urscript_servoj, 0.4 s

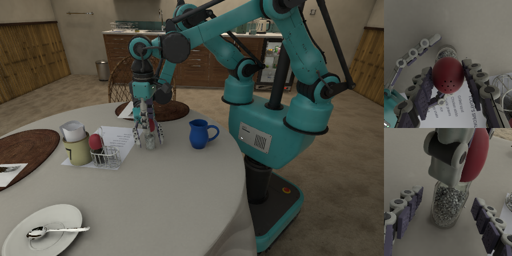R joints 21 53 158 68 91 89, 584 -140 783, 32 87 -37, 94 -34 0, 70. L joints -30 41 112 0 90 163, 585 -136 855, 0 0 -100, 73 69 0, 41. Torso joints 23. Camera 870 442 1199, -56 -67 -49, -77 64 1
servoj([0.3710, 0.9206, 2.7552, 1.1886, 1.5899, 1.5575]) # right
rq_move(101) # right
servoj([-0.5158, 0.7104, 1.9601, 0.0002, 1.5650, 2.8461]) # left
rq_move(165) # left
set_torso([0.023])

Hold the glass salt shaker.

servoj([0.3716, 0.9208, 2.7545, 1.1890, 1.5909, 1.5586]) # right
rq_move(189) # right
rq_move(216) # left
